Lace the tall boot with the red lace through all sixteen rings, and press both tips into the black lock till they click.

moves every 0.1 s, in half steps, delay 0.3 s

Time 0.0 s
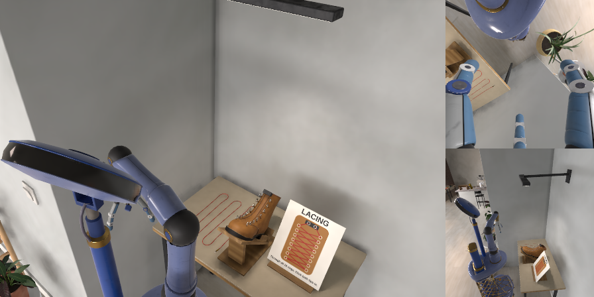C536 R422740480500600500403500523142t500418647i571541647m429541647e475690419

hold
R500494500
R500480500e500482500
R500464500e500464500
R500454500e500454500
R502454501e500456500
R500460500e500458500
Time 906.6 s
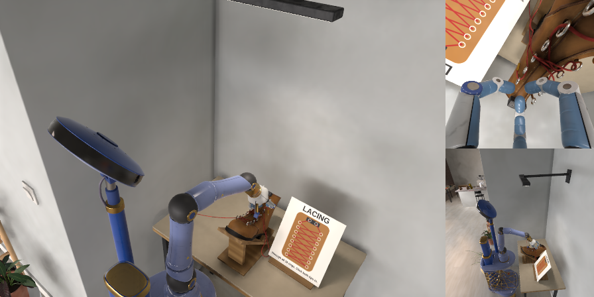C536 R552785544539583541424504564019t500483633i515509632m485509633e471715463

hold
hold
hold
hold
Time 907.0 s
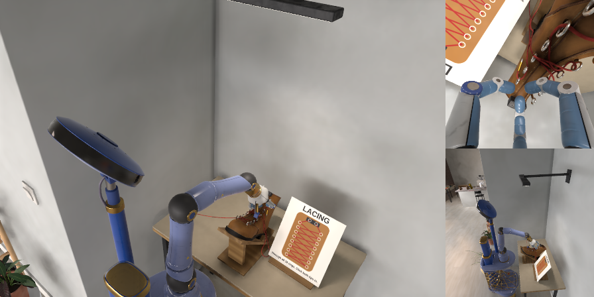C536 R552785544539583541424504564019t500483633i515509632m485509633e471715463

hold
hold
hold
Rt500504504
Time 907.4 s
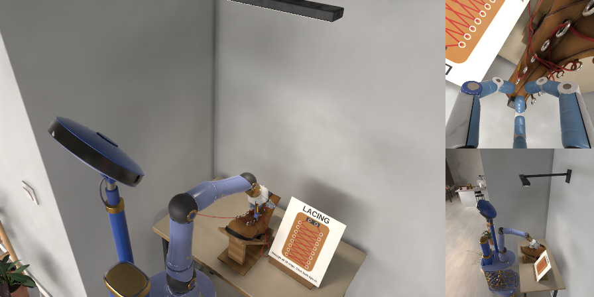C536 R552785544539583541424504564019t500483633i515509632m485509633e471715463

Rt500504503
Rt500510496
Rt500510495
Rt500510495
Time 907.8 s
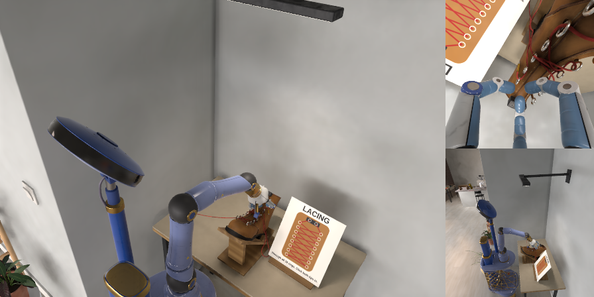C536 R552785544539583541424504564018t500484635i515509632m485509633e471715463

Rt500510494
Rt500509494
Rt500509494
Rt500509493
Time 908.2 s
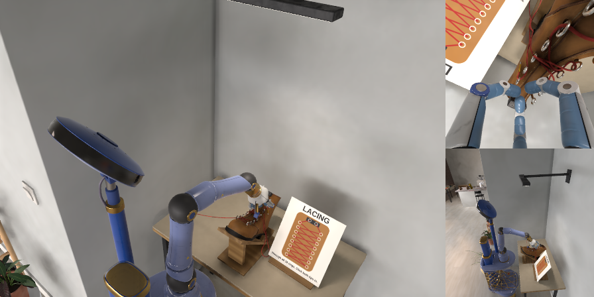C536 R552785544539583541424504564010t500496630i515509632m485509633e471715463

Rt500508493
Rt500508493
Rt500508492
Rt500507492
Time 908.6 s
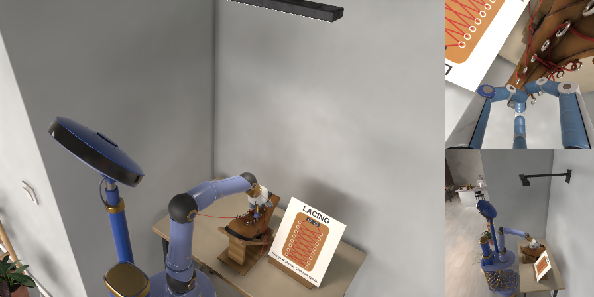C536 R552785544539583541424504564013t500509621i515509632m485509633e471715463

Rt500507492
R503500497503500508500t500507491
R509502495510498522500t500506492
R515504491518496539500t500506492
